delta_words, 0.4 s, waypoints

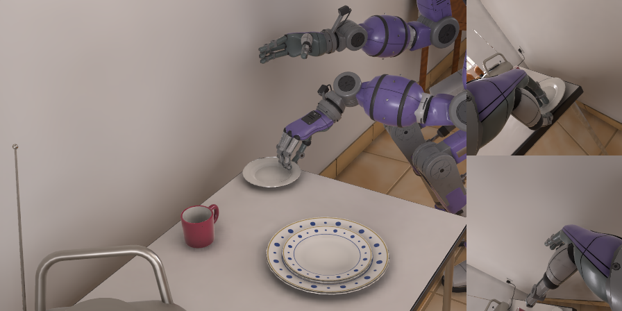R 89 601 1580, -50 3 -86, -86 3 51, 96, tips 15 -12 123, 21 106 124, 4 106 125, -13 107 122. L 88 809 1396, -29 95 -9, 80 30 52, 20, tips 16 -32 123, 21 -65 125, 4 -68 125, -12 -70 122. Camera 1299, -3 49 87, 100 6 0

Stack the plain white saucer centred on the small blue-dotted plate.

L left 8 down 7 near 5 tipaway 3 tipright 4 open 1t499506502i500505501m500505501r500508500
